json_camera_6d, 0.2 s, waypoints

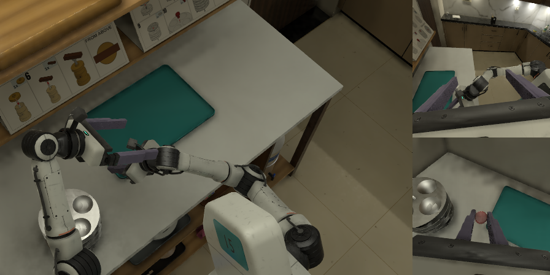R -277 83 1720, -66 10 74, 46 -74 50, 30. L -172 2 1377, 70 -6 71, 62 54 -57, 128. Base. Camera 2466, 10 -52 -85
{"right": {"position": [-0.277, 0.083, 1.720], "rotation": [-0.597, -0.670, -0.442, 0.456, -0.736, 0.501], "gripper": 0.030}, "left": {"position": [-0.172, 0.002, 1.377], "rotation": [0.348, -0.842, -0.413, 0.620, 0.537, -0.572], "gripper": 0.128}, "base": [0.000, 0.000, 0.000]}

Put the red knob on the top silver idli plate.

{"right": {"position": [-0.308, 0.110, 1.685], "rotation": [-0.614, -0.641, -0.462, 0.409, -0.758, 0.509], "gripper": 0.000}, "left": {"position": [-0.172, 0.003, 1.377], "rotation": [0.347, -0.842, -0.413, 0.620, 0.537, -0.572], "gripper": 0.128}, "base": [0.000, 0.000, 0.000]}
